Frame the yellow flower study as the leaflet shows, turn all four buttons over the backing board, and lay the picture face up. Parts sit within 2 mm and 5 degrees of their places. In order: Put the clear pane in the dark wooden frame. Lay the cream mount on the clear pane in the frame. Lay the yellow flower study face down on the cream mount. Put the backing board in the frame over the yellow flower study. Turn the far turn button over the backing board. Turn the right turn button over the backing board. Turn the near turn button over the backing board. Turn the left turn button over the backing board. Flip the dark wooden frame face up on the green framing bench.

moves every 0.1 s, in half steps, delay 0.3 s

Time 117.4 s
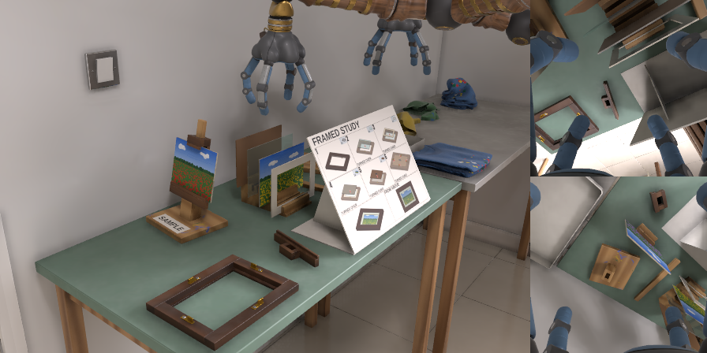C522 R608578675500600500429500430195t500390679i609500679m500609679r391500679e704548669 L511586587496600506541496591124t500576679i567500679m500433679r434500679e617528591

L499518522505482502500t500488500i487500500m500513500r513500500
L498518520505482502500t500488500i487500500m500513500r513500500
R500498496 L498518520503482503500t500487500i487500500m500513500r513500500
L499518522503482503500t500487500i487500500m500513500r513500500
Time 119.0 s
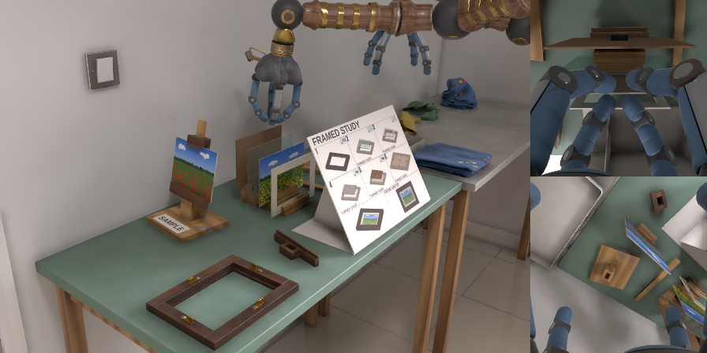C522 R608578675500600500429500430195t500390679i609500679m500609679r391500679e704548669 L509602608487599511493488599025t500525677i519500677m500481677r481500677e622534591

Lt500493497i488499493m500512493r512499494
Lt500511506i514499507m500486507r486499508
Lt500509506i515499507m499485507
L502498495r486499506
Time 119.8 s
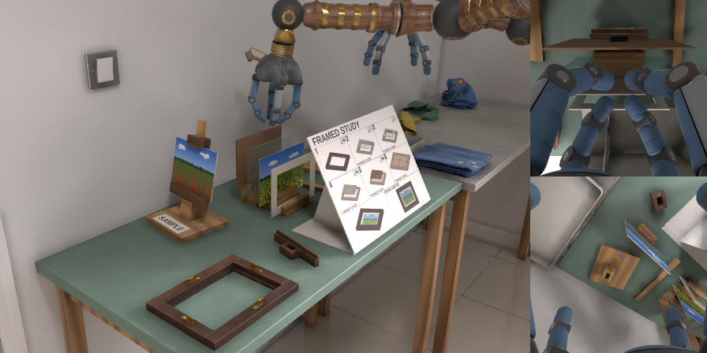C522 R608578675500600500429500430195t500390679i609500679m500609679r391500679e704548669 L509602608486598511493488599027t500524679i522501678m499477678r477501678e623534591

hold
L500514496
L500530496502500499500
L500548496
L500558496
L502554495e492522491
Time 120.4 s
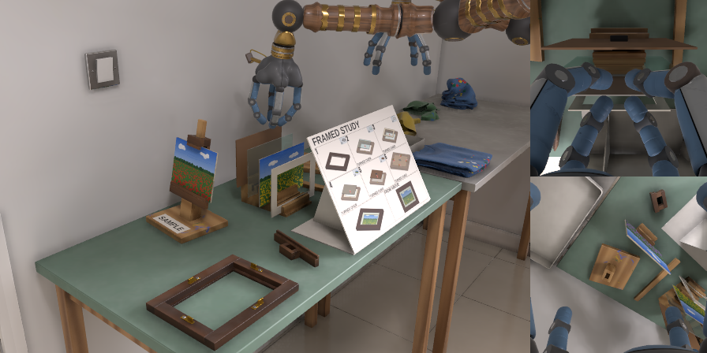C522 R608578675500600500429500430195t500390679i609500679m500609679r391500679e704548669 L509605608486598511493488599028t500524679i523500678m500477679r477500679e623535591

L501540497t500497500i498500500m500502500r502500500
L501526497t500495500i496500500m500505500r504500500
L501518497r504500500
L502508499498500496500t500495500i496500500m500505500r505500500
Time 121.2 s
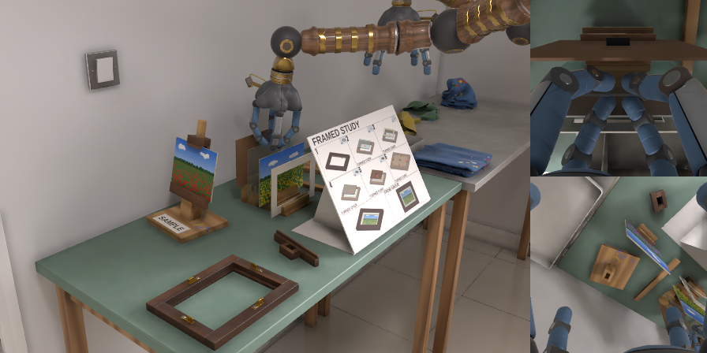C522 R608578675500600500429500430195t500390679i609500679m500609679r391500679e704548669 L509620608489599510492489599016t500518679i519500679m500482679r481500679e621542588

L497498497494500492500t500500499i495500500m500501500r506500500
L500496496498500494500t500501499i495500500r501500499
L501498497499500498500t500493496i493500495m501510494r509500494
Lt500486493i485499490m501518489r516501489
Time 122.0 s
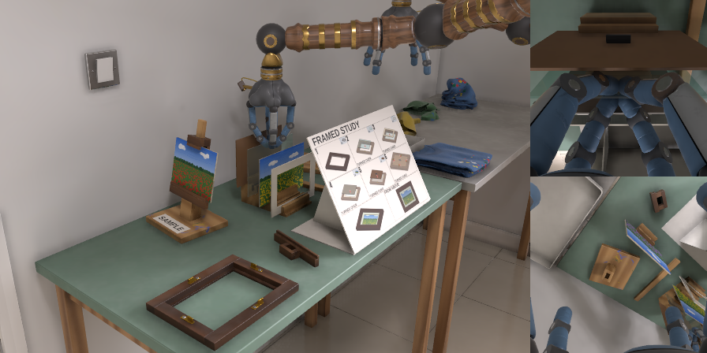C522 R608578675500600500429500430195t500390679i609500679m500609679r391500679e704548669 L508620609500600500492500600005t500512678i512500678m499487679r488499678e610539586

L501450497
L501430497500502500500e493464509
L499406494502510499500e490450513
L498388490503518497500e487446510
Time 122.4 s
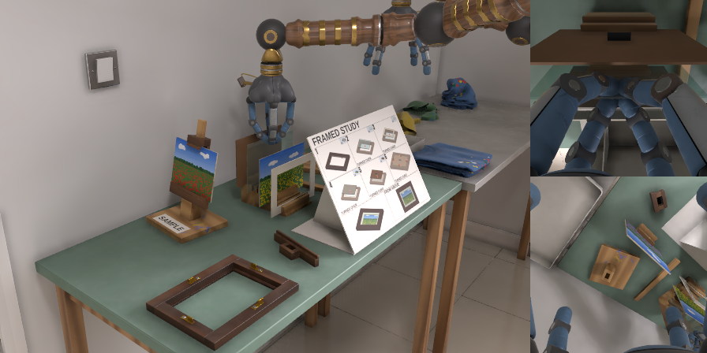C522 R608578675500600500429500430195t500390679i609500679m500609679r391500679e704548669 L508616608500600501492499600004t500511678i512500678m499488679r488499678e611537587

L495382478503526497500e479446507
L491384465505536496500e470448502
L487392449506542493500e462446497
L482402434508548492500e451442493
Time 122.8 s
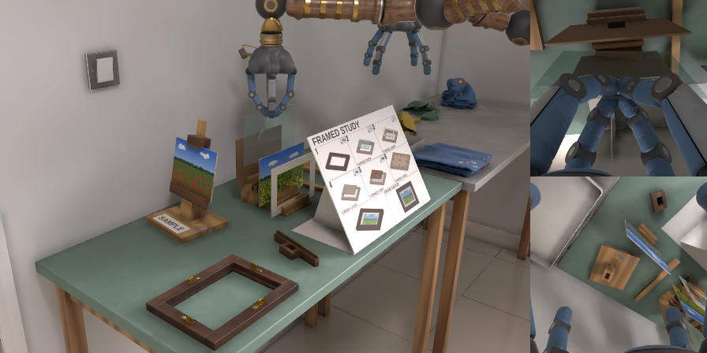C522 R608578675500600500429500430195t500390679i609500679m500609679r391500679e704548669 L508594607501600502502498600004t500511678i512500678m500488678r488499678e612528590

L476416414508554492500e448420490
L473434401508558492500e438410483
Re496494500 L472454390509562492500e427426472
L469472383509566492500e419434463
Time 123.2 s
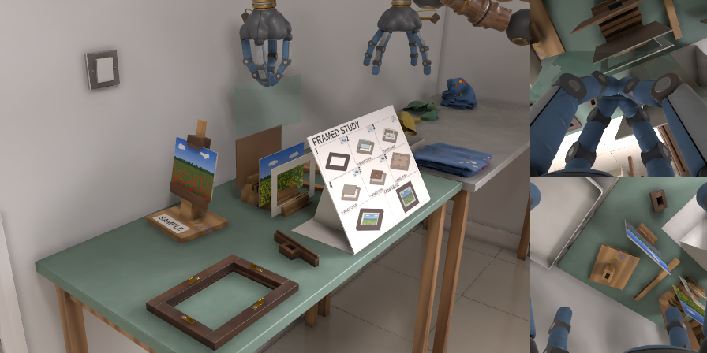C522 R608578675500600500429500430195t500390679i609500679m500609679r391500679e704548669 L505571596506600507535492593004t500511678i512500678m500488678r488499678e606515591

L469490383509566492500i480499487r520503487e418436457
L470502384509568492500e419460452
L470514389509568492500e418498450
L471524393509568492500e422522451
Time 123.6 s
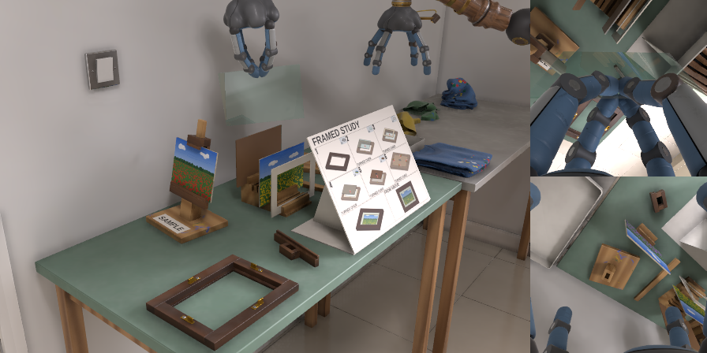C522 R608578675500600500429500430195t500390679i609500679m500609679r391500679e704548669 L499563572515598509574482565004t500511678i512500678m500488678r488499678e593497586

L475530395510568493500e429526452
L475536397510568493500e432524449
L475540397510568493500
L476544399510568493500
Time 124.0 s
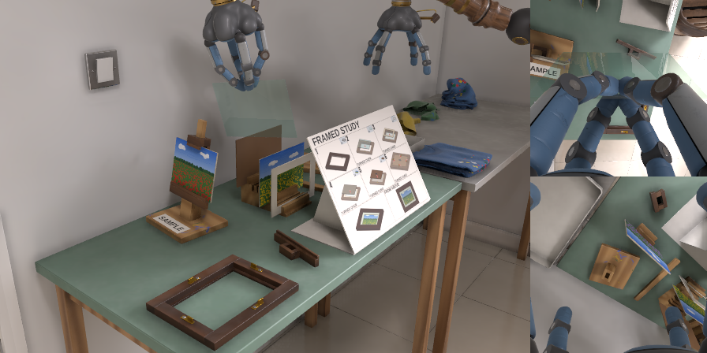C522 R608578675500600500429500430195t500390679i609500679m500609679r391500679e704547669 L493567548526596506595474518004t500511678i512500678m500488678r488499678e576493576

L477550401510566493500i480498487r521504487
L478558403508566494500e450542450
L477564405508564494500e456542449
L478568407508562494500e461548449
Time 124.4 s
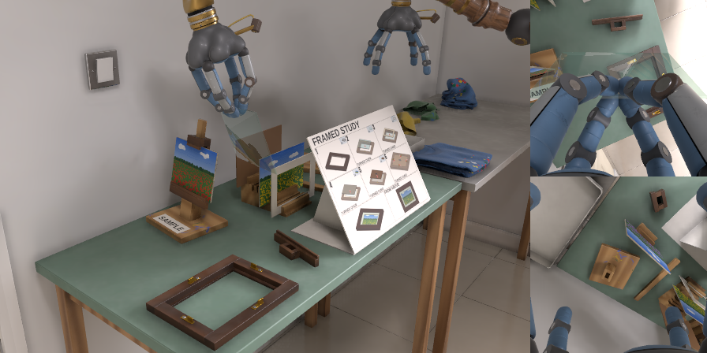C522 R608578675500600500429500430195t500390679i609500679m500609679r391500679e704548670 L487577525533594499589469466004t500511678i512500678m500488678r488499678e563499565

L481574410509556496500e463550449
L483582416507552497500e471552454
L483586425506546498500e475564452
L485590435506540498500e482572453
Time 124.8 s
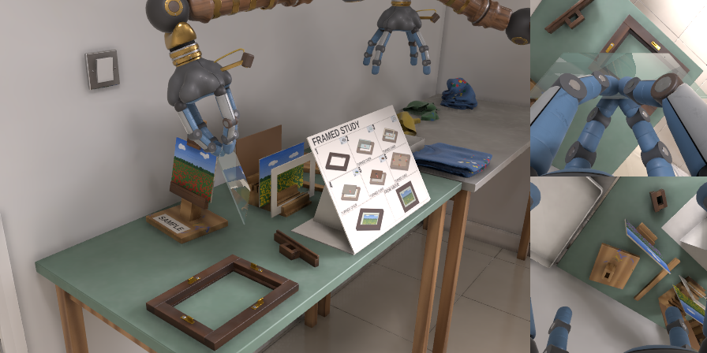C522 R608578674500600500429500430195t500390679i609500679m500609679r391500679e704547669 L482592504535593490560469427004t500511678i512500678m500488678r488499678e553508553

L491590449506532498500
L494582466504524500500
L497560484501514502500
L502534495499506503500m501522487r521505487
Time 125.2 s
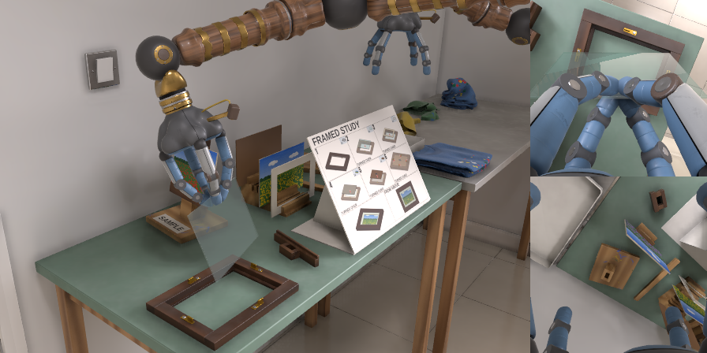C522 R607578674500600500429500430195t500390679i609500679m500609679r391500679e704548669 L478612487535592483531472409004t500511678i512500678m499488678r488499678e547522542

L504512500
L503500501501502502500
hold
hold
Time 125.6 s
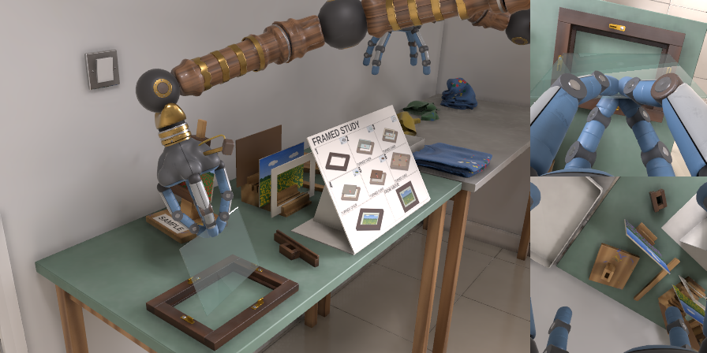C522 R607578674500600500429500430195t500390679i609500679m500609679r391500679e704548669 L477624484533592481523473407004t500511678i512500678m499488679r488499678e546531537

hold
hold
L505496502
L506494504
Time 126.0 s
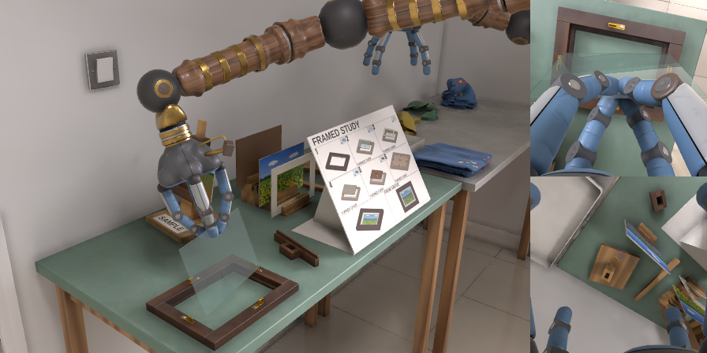C522 R607578674500600500429500430195t500390679i609500679m500609679r391500679e704548669 L477624484533593481522473406004t500511678i512500678m499488679r488500678e546531537

hold
hold
hold
L506502498
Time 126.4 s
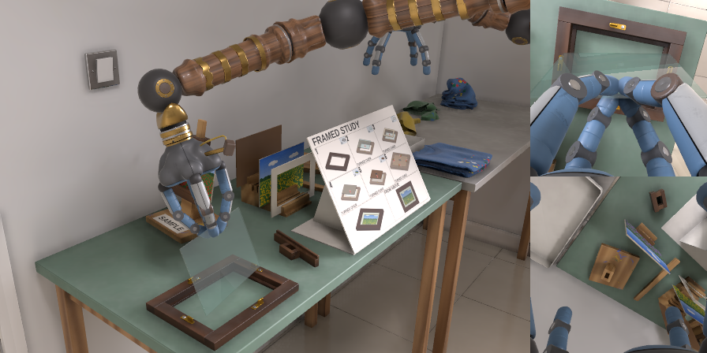C522 R607578674500600500429500430195t500390679i609500679m500609679r391500679e704548669 L477624484533593481522473406004t500511678i512500678m499488679r488500678e546531538

L507508497498498501500
L511518495e504506498
L515524494497500503500i480497486r521506486
L515526494497502503500
L517522493496504502500
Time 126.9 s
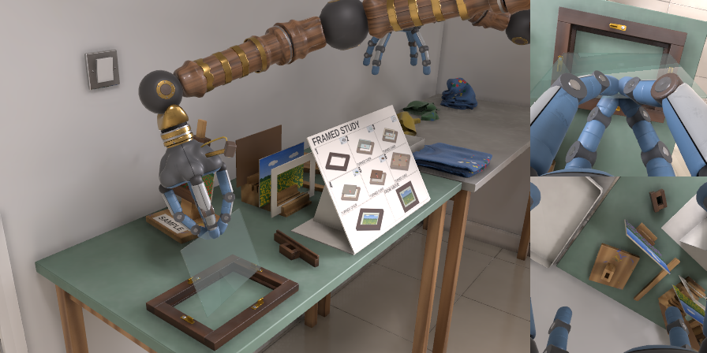C522 R607578674500600500429500430195t500390679i609500679m500609679r391500679e704548669 L477625484533593481523473407004t500511678i512500678m499488679r488500678e547532538

L517512495497510499500
L518506497497514497500
L518502497496518495500
L518502497495518493500
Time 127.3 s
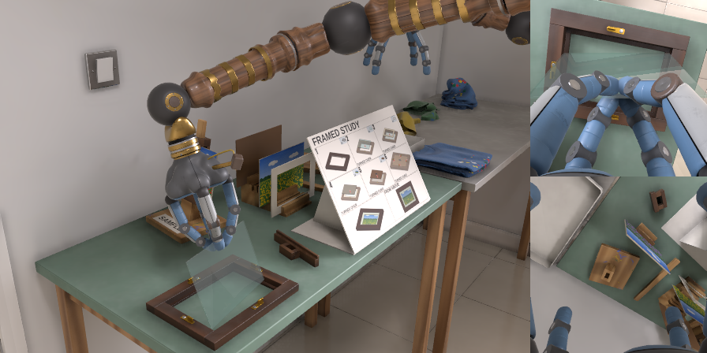C522 R607578674500600500429500430195t500390679i609500679m500609679r391500679e704548669 L480631482531593478522471407004t500511678i512500678m499489679r488500678e549535540

L516502497496514495500
L512500497498510496500t500489494i485498491m501516490r516504490
L504502500502506495500t500496498i495499497m500506497r506502497
L499506503505502496500t500501500i501500500m500499500r499500500
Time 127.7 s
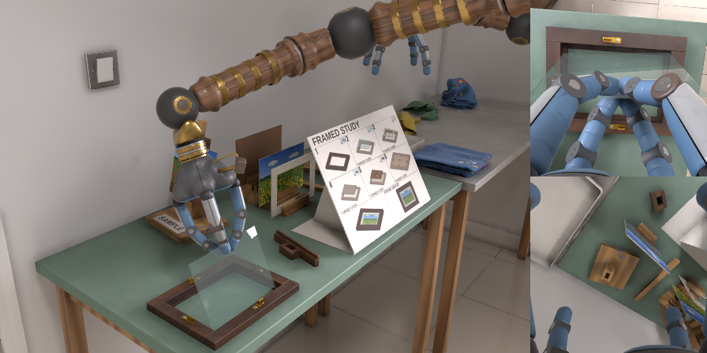C522 R608578674500600500429500430195t500390679i609500679m500609679r391500679e704547669 L483633482531591472509468406003t500512678i511501678m499489679r488500678e552538543

L494510502t500501500i501500500m500499500r499500500
L492512506503500503500t500502500i502500500m500499500r498501500
L491516508504500505500t500502499i502500499m501498499r498501499
L491520510504500505500t500506499i506500499m501494499r495501499
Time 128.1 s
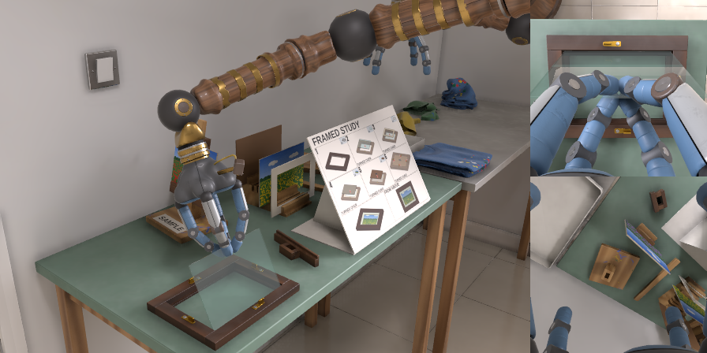C522 R608578675500600500429500430195t500390679i609500679m500609679r391500679e704548669 L484633482532590471503469405006t500512679i513501678m499487679r487499679e552539543

L490524511504500505500t500513500i513499501m501486499r488501500e494504485
L490528511504500505500t500518500i517499501m501481499r482501500e493504483
L488528512505500507500t500518501i519499502m501481501r481500501
L490532511505500507500t500516501i519500501m501482501r482500501
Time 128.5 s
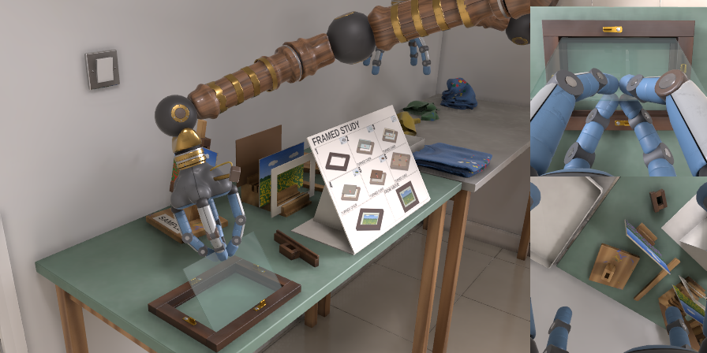C522 R608578675500600500429500430195t500390679i609500679m500609679r391500679e704548669 L481637484531591474504471404011t500515678i515501677m499485678r484499678e551540541

L491532510505500507500t500516501i519500501m500483501r483500501
L494530507504500505500t500517500i519500500m500483500r482500500
L499526503504500505500i513500500m500487500
L500522500
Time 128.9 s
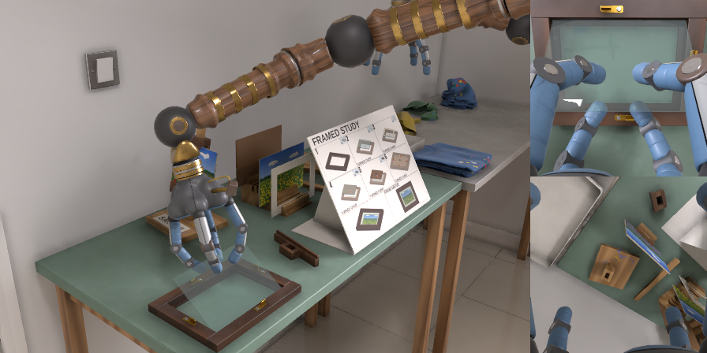C522 R607578674500600500429500430195t500390679i609500679m500609679r391500679e704547669 L478645486527593477505474403054t500537679i535500679m500464679r464500679e550541538

L501514502502500504500
L501508502
L498502505
L492498508
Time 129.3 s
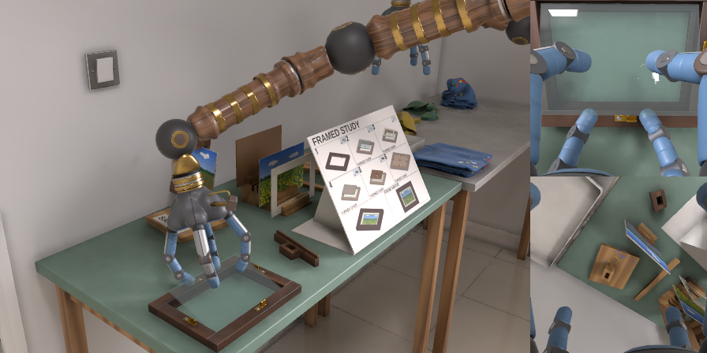C522 R607578674500600500429500430195t500390679i609500679m500609679r391500679e704547669 L477652488525595479505477403087t500553679i553500679m500447679r447500679e550545535

L492498508
L494498507
L494496507
L493494509
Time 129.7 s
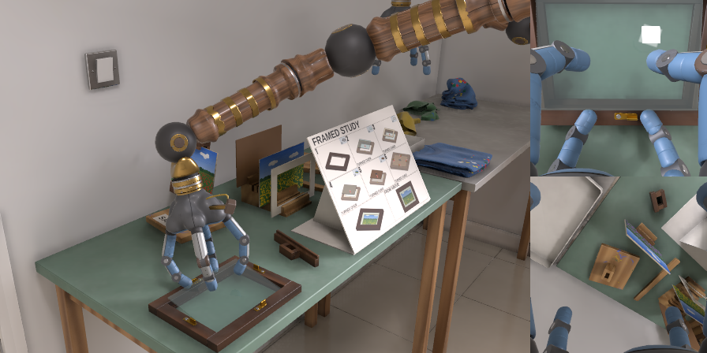C522 R608578674500600500429500430195t500390679i609500679m500609679r391500679e704547669 L475653489524595479506477403088t500554679i554500679m500446679r446500679e550545534

L494486507
L499474503e495482504
L508454494
L519438488
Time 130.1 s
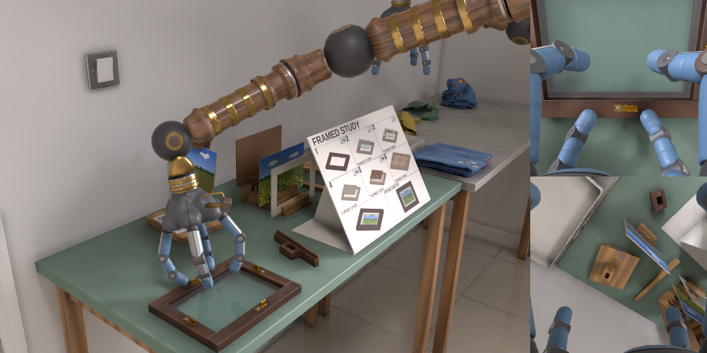C522 R607578674500600500429500430195t500390679i609500679m500609679r391500679e704547669 L473653491524595479506477403088t500554679i554500679m500446679r446500679e549545533

L526424480
L531414476e508458540
L531414476e505456533
L526424480e507464525
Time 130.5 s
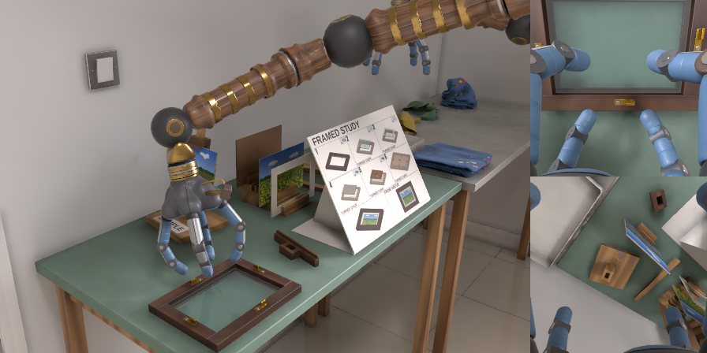C522 R607578674500600500429500430195t500390679i609500679m500609679r391500679e704548669 L474644490524595480506478403088t500554679i554500679m500446679r446500679e550540538

L520444485
L513466490
L507484495
hold
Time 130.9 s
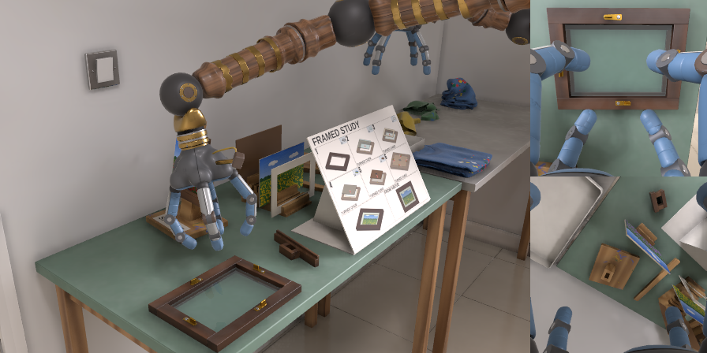C522 R608578675500600500429500430195t500390679i609500679m500609679r391500679e704547669 L480626485523595480506478403088t500554679i554500679m500446679r446500679e552530547

hold
L504498498
L504498500t500497500i497500500m500503500r503500500
L508496514501492502500t500491500i491500500m500508500r508500500
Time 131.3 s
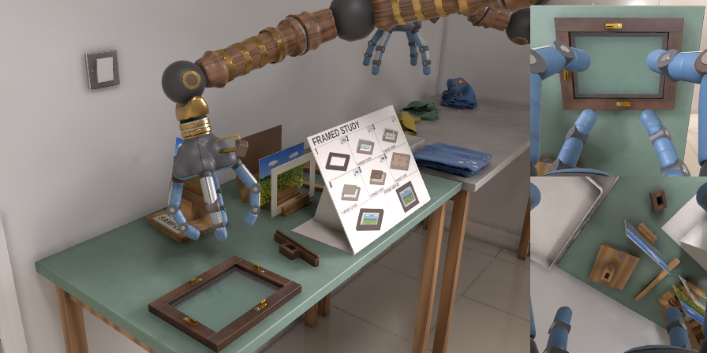C522 R607578675500600500429500430195t500390679i609500679m500609679r391500679e704547669 L482622484524595480506478403088t500554679i554500679m500446679r446500679e553528548

L514494533501480502500t500488500i488500500m500512500r512500500
L526486561498462501500t500488500i488500500m500512500r512500500
L536478583496446502500t500488500i487500500m500512500r512500500e525480537
L539470592497436503500t500488500i487500500m500512500r512500500e527466543
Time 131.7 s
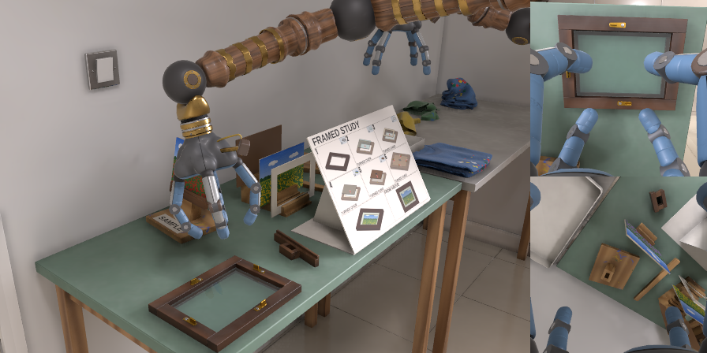C522 R607578674500600500429500430195t500390679i609500679m500609679r391500679e704547669 L482622486524595481510478403078t500548679i549500679m500450679r450500679e553528549

L539464592497430503500t500488500i487500500m500512500r512500500e526468539
L538460588496428502500t500489500i487500500m500513500r513500500e530466539
L536458583496428502500t500494500i494500500m500506500r506500500e529462538
L534460579499428503500t500496499i495500499m500506499r506500499e531460537
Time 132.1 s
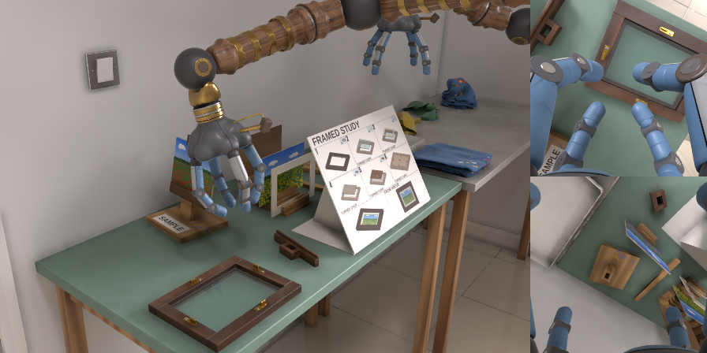C522 R608578675500600500429500430195t500390679i609500679m500609679r391500679e704547669 L490617504528595490550476417049t500533679i534500679m500465679r465500679e558524558

L533462577499426503500t500497499i495500498m500504498r504500498e535462537
L532462575498428501500t500494497i490500495m500509496r509500496e540466537
L532462575496428502500t500499500i498500500m500501500r501500500e545462539
L534464575496428502500t500497499i495500498m500505498r505500498e550464540
